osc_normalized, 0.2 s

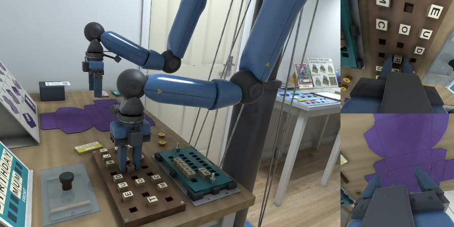R 475 -283 111, 0 0 -100, 0 -100 0, 94. L 470 138 14, 0 0 -100, 100 2 0, 29. Base. Camera 663 676 369, -47 -82 -33, -88 46 9

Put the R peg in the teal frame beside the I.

[0.000, 0.000, 0.000, 0.000, 0.000, 0.000, -1.00, 0.000, 0.000, 0.000, 0.000, 0.000, 0.000, 1.00, 0.000, 0.000, 0.000]
